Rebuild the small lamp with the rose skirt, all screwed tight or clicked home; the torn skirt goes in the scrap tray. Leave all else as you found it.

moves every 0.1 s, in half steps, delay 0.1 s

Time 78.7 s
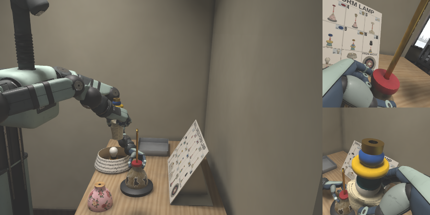C516 R461590493485581557597500525041t512510604i520564605m505562605r492537547e394552411 L476658539492535407400500509036t513494605i513428606m505464561r492466555e431591618

L502498498t500497500i500502500
L502496498t500497500i500503500
Lt500497500i500505500
Lt500497500i500504500
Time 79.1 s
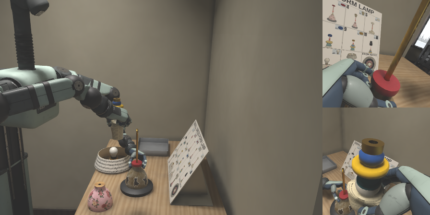C516 R461590493485581557597500525041t512510604i520564605m505562605r492537547e394552411 L477658538492535407400500509035t513494605i513429606m505463563r492466556e432591618

Li500504500
Rt502519497m500492498 Lt500497500i500505500
Lt500497500
Lt500496500i500505500
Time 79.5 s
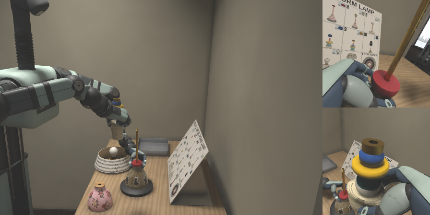C516 R461590493485581557597500525041t512510604i520564605m505562605r492537547e394552411 L477658538492535407400500509029t513491605i513435606m505463563r492466556e432591618

Li500501500
Lt500498500i500503500
Lt500492499i501509498m500500498r500500498
Lt500485498i501516497m500500497
Lt501483497i502518496r500500497
Lt501482497i502519496m500500497
Lr500500498
Lm500500497r500500498
Lr500500498
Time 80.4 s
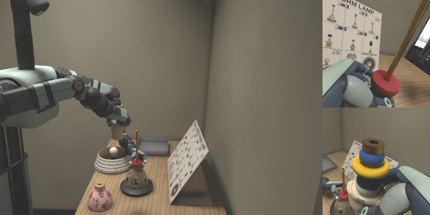C516 R461590493485581557597500525041t512510604i520564605m505562605r492537547e394552411 L477658538492535407400500509025t513488605i513437605m505463558r492466552e432591618

hold
L498498502m500500498r500500498
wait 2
L498480502m500500498r500499498
L498458502
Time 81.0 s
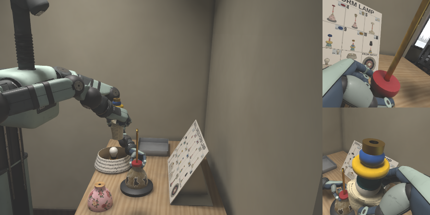C516 R461590492485581557597500525041t512510604i520564605m505562605r492537547e394552411 L477658538492535407400500509025t513488605i513437605m505463555r492466549e432591618

L498430502
L498408502
L498394502t503482497m500499499r500499499e487432541
L498388502498500500500e479432543
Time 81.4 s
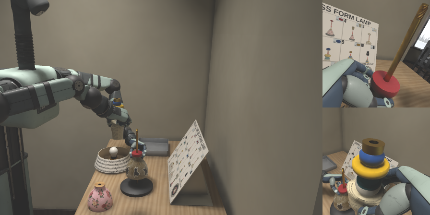C516 R461590493485581557597500525041t512510604i520564605m505562605r492537547e394552411 L477642538492535407400500509025t512488605i513437605m505463554r492465548e431580623

L498386500e476434539
L498388500e472438536
L498386500
L498388500
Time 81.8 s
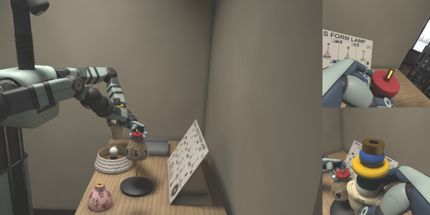C516 R461590493485581557597500525041t512510604i520564605m505562605r492537547e394552411 L477619538492534406400500508025t512488605i513437605m505462553r492464547e426566633

Rt503519497 L498388500
L498388500
L498388500
L500388504
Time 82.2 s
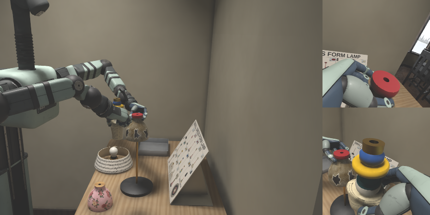C516 R461590493485581557597500525041t513510604i520564605m505562605r492537547e394552411 L477595539492534406400500508025t512488605i513437605m505462553r492464547e418555639

L499398522500490500500
L499412548500478500500
L499448582500466500500
L501486608500458500500
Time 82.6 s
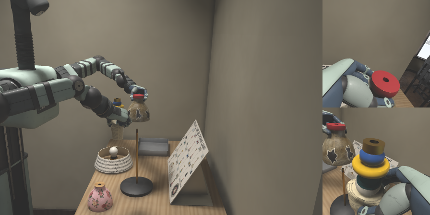C516 R461590492485581557597500525041t513510604i520564605m505562605r492537547e394552411 L477575546502534406400500498025t513488605i513437605m505462553r492464547e408550644

L501522616500458500500
L503544610500466498500
L504560600500474498500e427574512
L506570599500478500500
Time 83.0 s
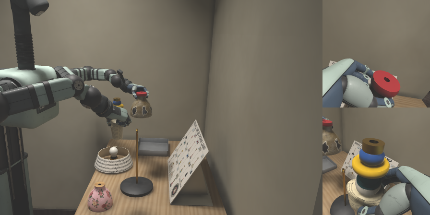C516 R461590493485581557597500525041t513510604i520564605m505562605r492537547e394552411 L479581570529534410405500470025t513488605i513437605m505462553r492464547e390567652

L504570594500482500500
L502570594500482500500
L502572596500480500500
L504570594500480500500
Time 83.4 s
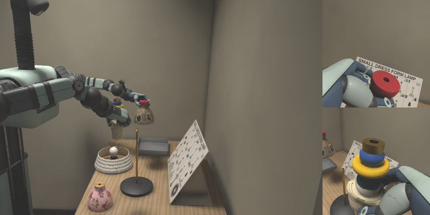C516 R461590493485581557597500525041t513510604i520564605m505562605r492537547e394552411 L481598592541534415410500456025t512488605i513437605m505462553r492464547e376579652

L504570594500482500500
L504570594500482498500
L504570592502480500500
L504570592502480500500e496520494
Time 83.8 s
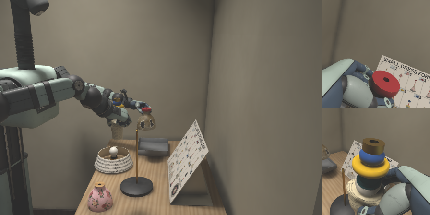C516 R461590493485581557597500525041t513510604i520564605m505562605r492537547e394552411 L483614613553534422417500444025t512488605i513437605m505462553r492464547e369584650

L504570594500482500500e502526492
L504570592500482500500
L504570594500480500500
L503570588500480500500
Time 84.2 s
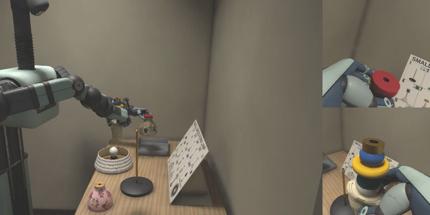C516 R461590493485581557597500525041t513510604i520564605m505562605r492537547e394552411 L485630634563534430426500433025t512488605i513437605m505462553r492464547e369589648

L502572568500482500500
L500570540500484500500
L499558516502488498500
L498540502
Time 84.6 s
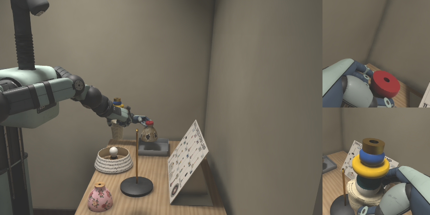C516 R461590493485581557597500525041t513510604i520564605m505562605r492537547e394552411 L486646647571534438435499424025t512488605i513437605m505462553r492464547e373598645

L498518498500498500500
hold
hold
L496496498
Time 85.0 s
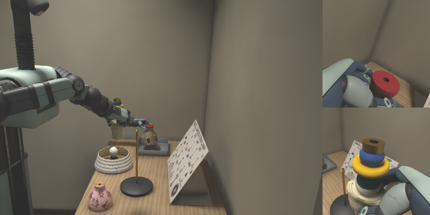C516 R461590493485581557597500525041t513510604i520564605m505562605r492537547e394552411 L486650648572534440436500423025t512488605i513437605m505462553r492464547e374602642

hold
hold
L496494498
hold
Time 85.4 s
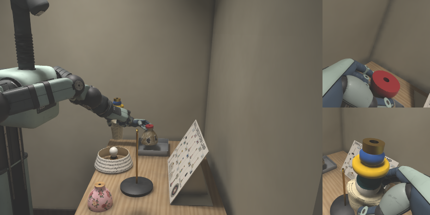C516 R461590493485581557597500525041t513510604i520564605m505562605r492537547e394552411 L486650647572534440436500423025t512488605i513437605m505462553r492464547e374602642

hold
hold
L498512498502500502500t504482497
L498532498502500504500
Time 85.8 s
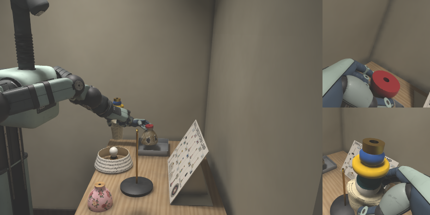C516 R461590493485581557597500525041t513510604i520564605m505562605r492537547e394552411 L486650647572534440436500423025t512488605i513437605m505462553r492464547e374602642

L498548498
L498552500
L498542500
L498526498
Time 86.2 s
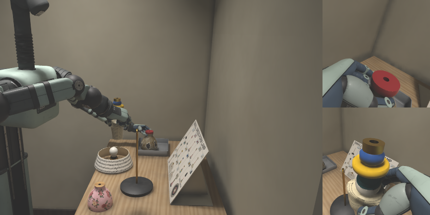C516 R461590493485581557597500525041t513510604i520564605m505562605r492537547e394552411 L486661648571536440436499423026t514488605i513437605m505462553r492464547e377607639

L496512498
hold
Rt501519497
hold
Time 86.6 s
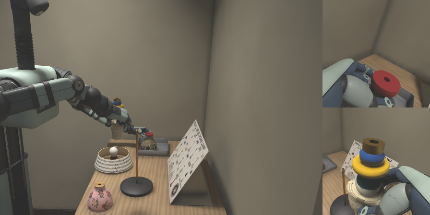C516 R461590493485581557597500525041t513510604i520564605m505562605r492537547e394552411 L486664647571536440436499423026t514488605i513437606m505462553r492464547e379610637

hold
Lt501482497
Le510490507
Le513484511
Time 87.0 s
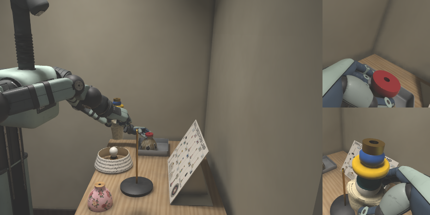C516 R461590493485581557597500525041t512510604i520564605m505562605r492537547e394552411 L486664647572536440436499423026t513488605i513437606m505462553r492464547e379610637

L498498500e515484511
Lt501491499i500509499e511488509
L496498500t501500500i500500501
Lt500501500i500499500
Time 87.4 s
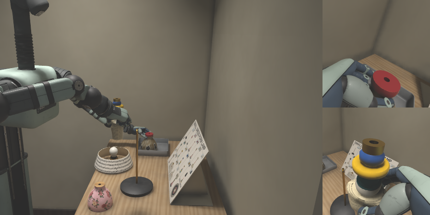C516 R461590493485581557597500525041t512510604i520564605m505562605r492537547e394552411 L486664648572536440436499423026t513488605i513437606m505462553r492464547e381606639

L496498500
L494498502t500501500i500500499
L494496502t500501500i500499500
L488494505t500505500i500495500
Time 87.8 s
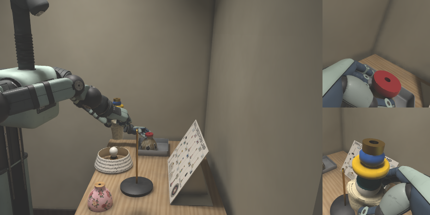C516 R461590493485581557597500525041t512510604i520564605m505562605r492537547e394552411 L485663648572536440436499423029t513490605i513435606m505462553r492464547e381606639

L479490513t500507500i500490500m500501504r500501504
L461478520500502500500t500509500i500489500m500500505
Rt503519497i498490498m500492498 L436464524502504500500t500505500m500500505r500500505
L422460493506512502500i500497500m500500505r500501505
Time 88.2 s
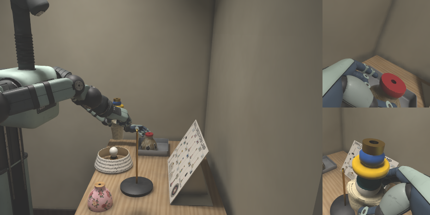C516 R461590493485581557597500525041t512510604i520564605m505562605r492537547e394552411 L479660651571536439435499424041t513498605i513425606m505462557r492465550e378603642

L430462436512524503500m500501504
L438464394514530503500m500501504r500501503
L443468380514530503500t500499500e501424524
L445468378514530503500e515434517
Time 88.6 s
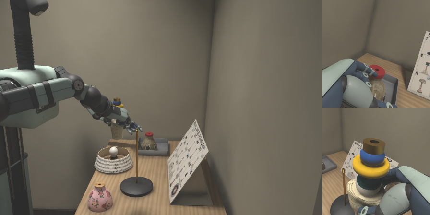C516 R461590493485581557597500525041t513510604i519564605m505562605r492537547e394552411 L465653636559543432423504436043t513499605i513423606m505463562r492466555e372586650

L443468380514532501500e515440513
L443470380514532503500e507452508
L445470378514532503500e494470504
L449472377516532503500
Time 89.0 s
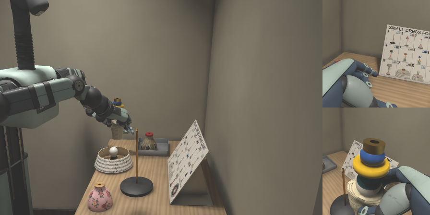C516 R461590493485581557597500525041t513510604i519564605m505562605r492537547e394552411 L453647610541552426411508456042t513498605i513423606m505463562r492466555e374573653

L456476373516534503500
L466482370516534503500
L476490368516534503500
L484498367516534503500
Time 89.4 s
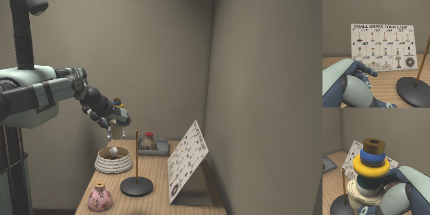C516 R461590493486581557597500525041t513510604i519564605m505562605r492537547e394552411 L444643582522562425403510480042t513498605i513423606m505463562r492466555e377570653

L494504369516534503500
L500510368516534505500
L502512364516534505500
L502512362518536503500e637504394
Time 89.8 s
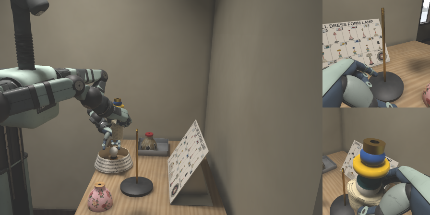C516 R461590493485581557597500525041t513510604i519564605m505562605r492537547e394552411 L443645554501571430400507506042t513498605i513423606m505463562r492466555e410570644

Rt501519497i500490498 L502514364518536503500e619490383
L502512370516532503500e611476362
L503510382514530503500
L504508404512524501500
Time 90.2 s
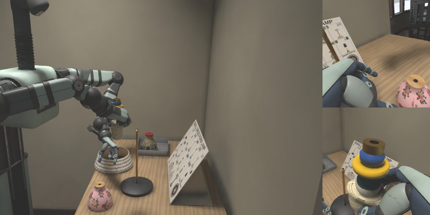C516 R461590493485581557597500525041t512510604i520564605m505562605r492537547e394552411 L443648525483579441405503531042t513498605i513423606m505463562r492466555e437569619

L502506434510516501500
L498502462506510500500
hold
L498498500
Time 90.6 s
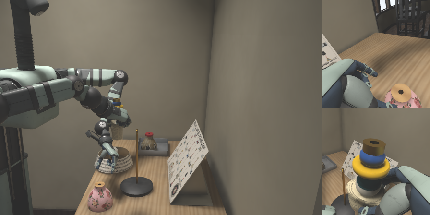C516 R461590492485581557597500525041t512510604i520564605m505563605r492537547e394552411 L444649512476582448409500542042t513498605i513423606m505463562r492466555e446564600

hold
hold
hold
hold
L500502504
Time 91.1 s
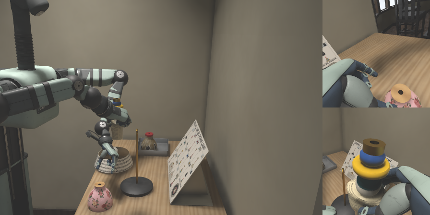C516 R461590492485581557597500525041t512510604i520564605m505563605r492537547e394552411 L444649512476582448409500542042t513498605i513423606m505463562r492466555e446564599

hold
hold
Rt503519497
hold
Lt500501500i500499500
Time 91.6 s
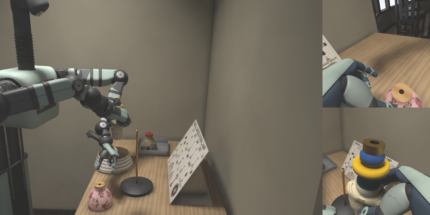C516 R461590492485581557597500525041t512510604i520564605m505563605r492537547e394552411 L444650513476582448409500542042t513498605i513423606m505463562r492466555e446564599

L494508494t500499500i500501500
L491522487t500494500i500506500m500500499r500500499
L489534479t500499500i500501500m501500500r500500501
L488540473t500497500i500503500m500500499r500501500
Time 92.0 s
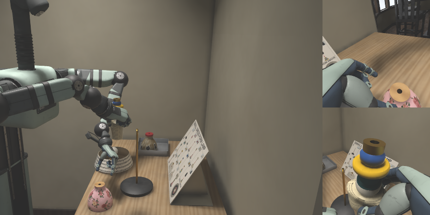C516 R461590492485581557597500525041t513510604i520564605m505562605r492537547e394552411 L443652511476582448409500542040t513497605i513425606m505463562r492466555e446566598

L488540473t500502500i500497500m500500501r500500501
L487538475
L489530481
L491524485
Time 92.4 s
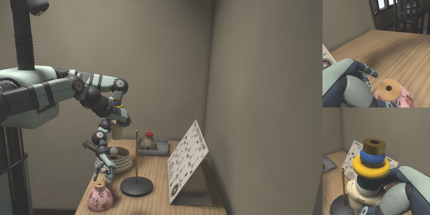C516 R461590492485581557597500525041t513510604i520564605m505562605r492537547e394552411 L441661506476582448409500542039t513496605i513424606m505463563r492466556e447575590

L494514492
hold
hold
hold
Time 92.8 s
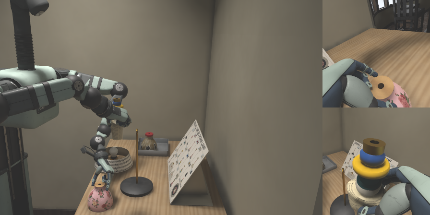C516 R461590492485581557597500525041t513510604i520564605m505562605r492537547e394552411 L440664503476582448409500541040t513497605i513424606m505463563r492466556e447578587

hold
Li500499500
Lt500497500i500502500
L498498502
hold
Lt500498500i500502500
Lt500498500i500502500
Li500502500
Lt500498500i500502500
Lt500498500i500502500
Lt500497500i500503500
hold
Lt500497500i500503500
Lt500497500i500503500
Lt500502500i500504500
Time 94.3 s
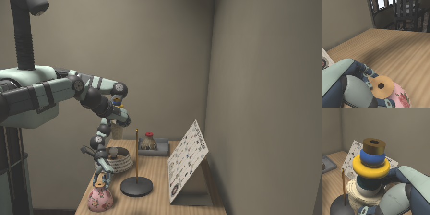C516 R461590492485581557597500525041t513510604i520564605m505562605r492537547e394552411 L440664503476582448409500541030t513490605i513431606m505463563r492466556e447578588

Li500504500
Li500505500
Li500506500
Li500507500
Lt500498500i500504499m500500499
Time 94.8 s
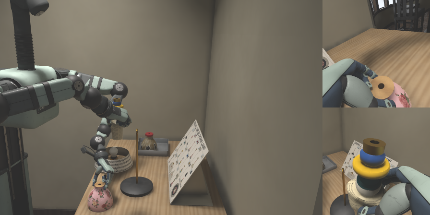C516 R461590492485581557597500525041t513510604i520564605m505562605r492537547e394552411 L440664503476582448409500541029t513492605i513437606m505463563r492466556e447578588

Lt500490499i501510498m500500498r500500498
Lt501482497i502516495m500500497
Lt502477496i503521494r500500497
L498496502m500500497
L498482502t502477496i503522493r500500498
